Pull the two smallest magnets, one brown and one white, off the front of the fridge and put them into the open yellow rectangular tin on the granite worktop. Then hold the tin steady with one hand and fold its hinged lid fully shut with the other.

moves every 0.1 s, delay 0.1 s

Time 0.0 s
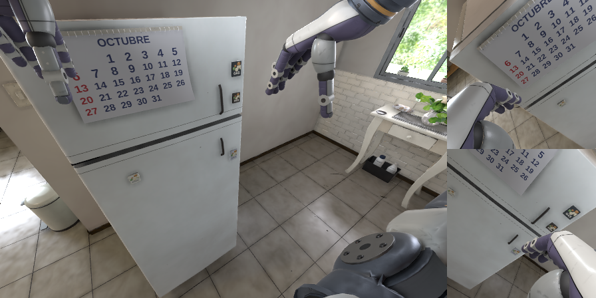C537 R532532329500600500447500585096t515488623i521606624m504606625r487607622l472604602e616527299 L446520315500600500553500415096t515512623i521394624m504394625r487393622l472396602e401496239

hold
R500502500 L500502500
R500507500e500507500 L500507500e500507500
R500515500e500515500 L500515500e500515500
R500522500e500522500 L500522500e500521500
R500527501e501526502 L500527501e499524500
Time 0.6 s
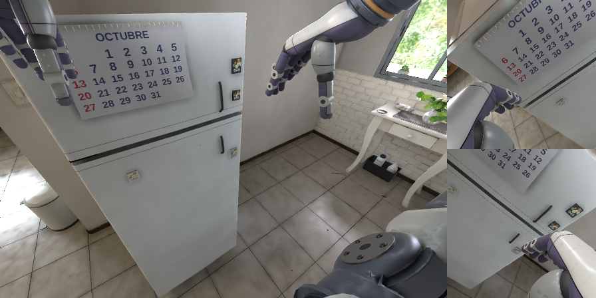C537 R532532329500600500447500585096t515488623i521606624m504606625r487607622l472604602e616526299 L446520315500600500553500415096t515512623i521394624m504394625r487393622l472396602e401495239

R500526501e500526502 L500526501e499524501
R500525500e500524501 L500525500e499524501
R500522500e500522500 L500522500e500522500
R500522499e500522500 L500522499e500522500
R500520500e500521499 L500520500e500521500
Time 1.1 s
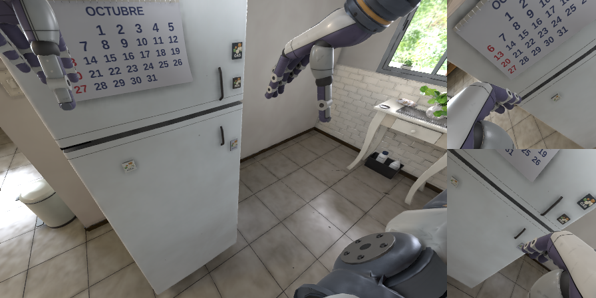C537 R532534329500600500447500585096t515488623i521606624m504606625r487607622l472604602e616528299 L446522315500600500553500415096t515512623i521394624m504394625r487393622l472396602e400495239

R500521500e500521500 L500521500e500522500
R500521500e500521500 L500521500e500522500
R500522500e500521500 L500522500e500522500
R500521500e500521499 L500521500e500521500
R500517500e500518498 L500517500e502520499
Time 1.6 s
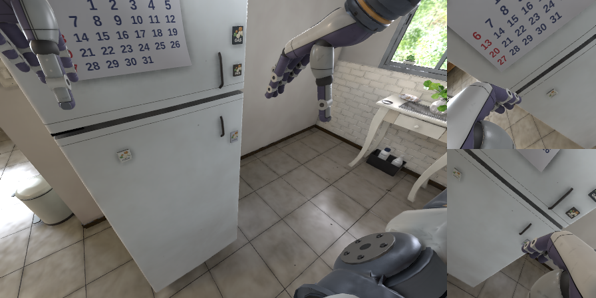C537 R532534329500600500447500585096t515488623i521606624m504606625r487607622l472604602e616527299 L446521315500600500553500415096t515512623i521394624m504394625r487393622l472396602e400495239

R500511500e499512497 L500511500e503515499
hold
hold
hold
hold
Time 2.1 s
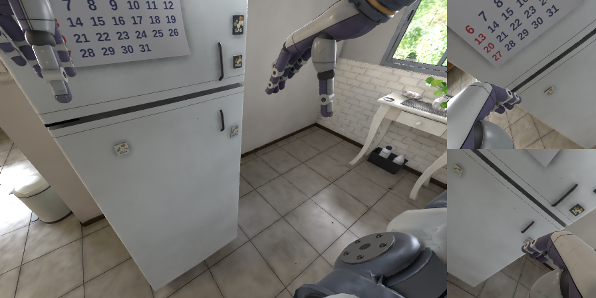C537 R532532329500600500447500585096t515488623i521606624m504606625r487607622l472604602e615527298 L446519315500600500553500415096t515512623i521394624m504394625r487393622l472396602e401495239

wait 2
Li498500500m500513500r500505501
Li496500500m500539491r500528499l501515506
Li495500500m501556468r501560478l505546502
Lm502547454r502559452l507563478
Li498500500m502523460r504535447l506548454
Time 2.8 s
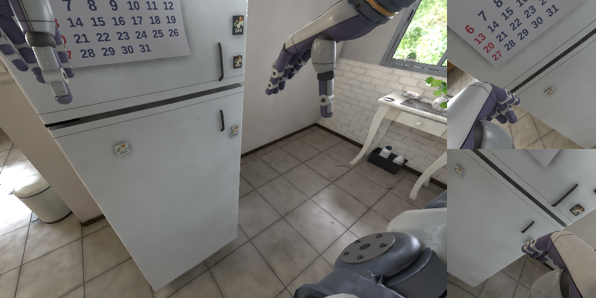C537 R532532329500600500447500585096t515488623i521606624m504606625r487607622l472604602e616527299 L446520315500600500553500415083t515512623i517394624m504433615r486425619l473414609e401495239

Lr502508466l504520457
Lm500501492l500500479
Ll501499496
Lr500500499l501500498
Ri498500500m500487500r500495501 Ll501500498
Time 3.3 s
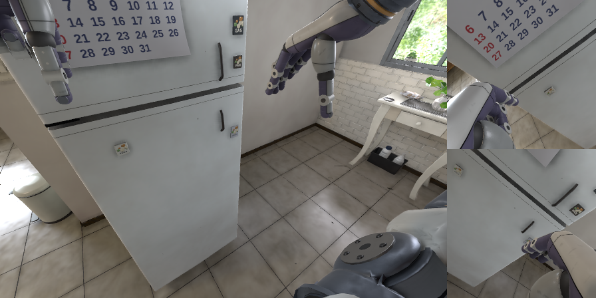C537 R532532329500600500447500585096t515488623i521606624m504606625r487607622l472604602e616527299 L446520315500600500553500415072t515512623i516395624m506456574r490460567l479461563e401495239

Ri496500500m500461491r500472499l501485506 Ll500500498
Ri495500500m501443468r501440477l505454502
Rm502453454r502441452l507437478 Ll500500499
Ri498500500m502477460r505466447l506452454
Rr503492468l504481457
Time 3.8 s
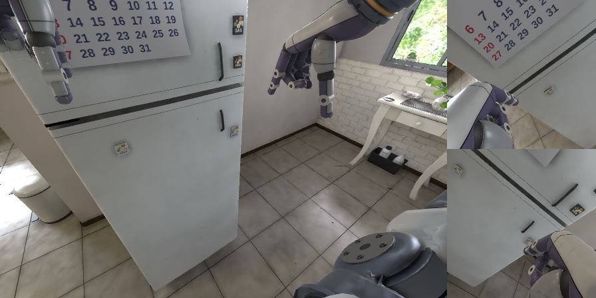C537 R532532329500600500447500585072t515488623i516604624m505546588r490542588l476546595e616527299 L446520315500600500553500415072t515512623i516395624m506456574r490460566l479461560e401495239

Rm501499492r500499492l500500479
Rr500500498l501500496
R500500500499500501500t500509501i499491501m500500499r499500497l501500497 Lt500491501i500509501
R500500501497500503500t500512501i500489501 L498501500t500488501i500511501
R500500503495500506500t500513501i500487501 L496503500501501501500t500487501i500513501
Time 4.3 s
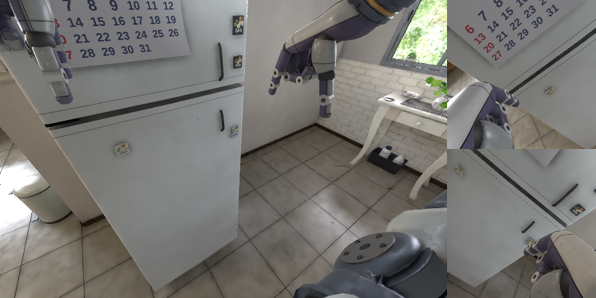C537 R532532329499600499447500585064t515493624i515600625m506544574r490540567l479538561e616527299 L446520315500600500553500415064t515507624i516400625m506456574r490460566l479461560e401495239

R500500505490500511500t500511497i500487491 L493506500503502501500t500490497i499513491
R499501507485499516500t500511491i500487486 L490508500504503501500t500489491i500514486
R499501510480500520500t501513483i501490483 L487511501504503501500t501487483i501511483
R498500512476501522500t501513494i500497503m500500499 L484513502505504502500t501487493i500503502r500500499l500500499
R497499512474501523500t499500497i500500499m499500500 L480515503507505503500t499500497i500499499r499500500l500499500
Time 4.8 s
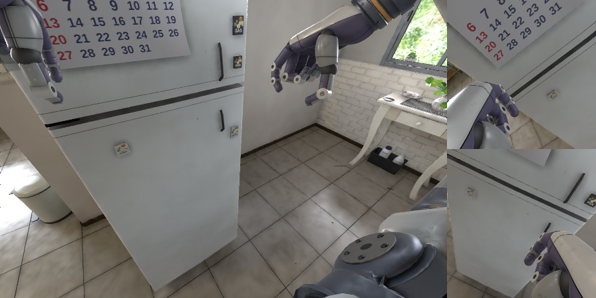C537 R531532331474593475446507584033t516513613i516579610m506544574r490540566l479539560e616539306 L441524315498600506550506413033t516487613i516421610m506456574r490460566l479461560e396498237

R497499512472502523500t499501498i500498498m500499500 L478517503508506503500t499499498i500502498r499500500
R497499512471502521500t500509495i502487491m500500498r500501498l500501498 L477518504509506503500t500491495i502513491m501500498r500500498l500500498
R497499512470502519500t501521493i503480491m500500497r500500497l501500497 L477519506510505503500t500502498i500500497m501500500r501500500l501500500
R496499513470502518500t500499499i499502500m500500501r500500501l500500501 L478519507510505503500t500499500i500500499
R497499513469502517500t500491498i499510500m500500502l500500502 L479519507510505503500t500504497i499493499m500500501l500500501
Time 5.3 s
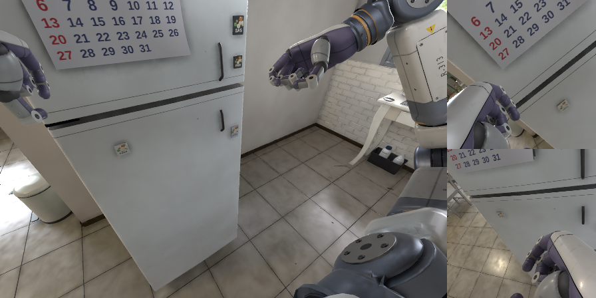C537 R528529336442554439442526577011t516528608i518565606m506544572r490540564l479539558e611562315 L430532319494598521541522411026t516482610i516426608m507457573r490460565l479461559e385507230

R497498514468501516500r500500502l500500502e490531505 L480519508510505504500i500497499
R497498514468501515500e491529502 L481518509510504504500e485518488
R498498515468500514500e491528500 L483518510510504503500e487517489
R498499516467500514500e490529499 L484518510510503503500
R498499517466499513500 L485519510511503504500
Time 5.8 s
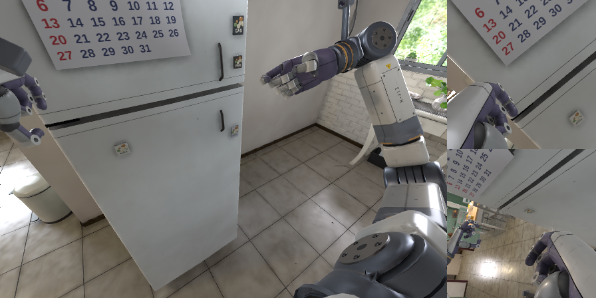C537 R526526343434496425433547557030t516515607i516578607m506544574r490540566l479539560e606578318 L420542324491592539532540414030t516484607i516422608m506456574r491460566l478461560e376517224

R498499517466498512500 L486518511511503504500
R498499517466497512500 L487518511511503504500
R498500518466497511500 L488518512511502504500
R498500519466496511500 L490519512511501504500
R498500519466495511500 L492518512511501504500
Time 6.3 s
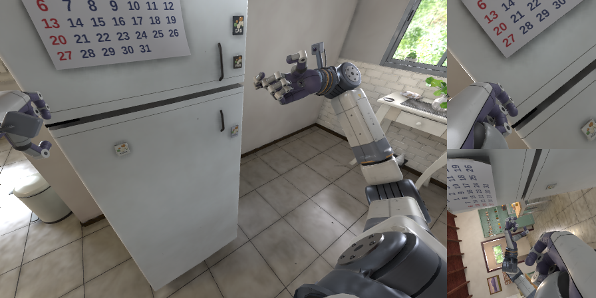C537 R526524352443441442420556522030t516515607i516578607m506544574r490540566l479539560e601591317 L414550330487582556525557422030t516484607i516422608m506456574r491460566l478461560e370528222

R499501520467494510500 L493519512510501504500
R499502520467493510500e495516493 L494518512510501504500
R499502521467492510500 L496518512511500504500
R499502521466491510500 L498517512511499504500e497522509
R498503522467490510500 L499517512511499504500e499521511
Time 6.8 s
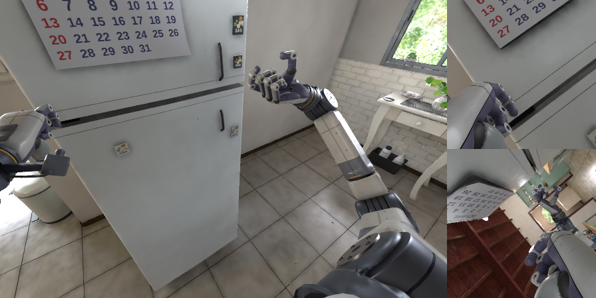C537 R526523364463409483410540482030t516515607i516578607m506544574r490540566l479539560e597600314 L411559337483569570520572434030t516484607i516422608m506456574r491460566l478461560e368540224

R498504522467489510500 L500517512511498505500
R498504522468488511500 L502518511511498505500
R499504522469488511500 L504518510511498505500
R499505523468487511500 L505518510511497504500
R499505522469487511500 L506516510510497504500
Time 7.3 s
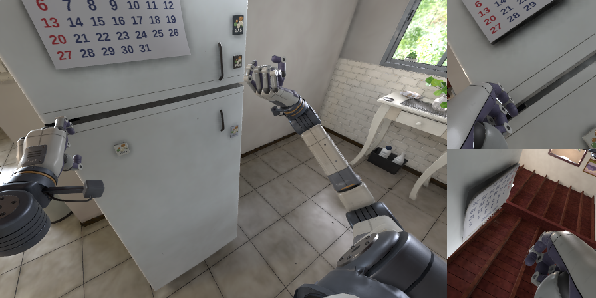C537 R526524378480407531413502450030t516515607i516578607m506544574r490540566l479539560e593607311 L411567343475553581515585449030t516484607i516422608m506456574r491460566l478461560e368552231

R498506522469486511500 L508516510510497505500e508520520
R498506522470485512500 L509516509510496505500e510518522
R498506523470485512500 L511516508510495504500
R498507523471485512500 L512516508510495504500
R498507522471484513500 L512516508510495504500
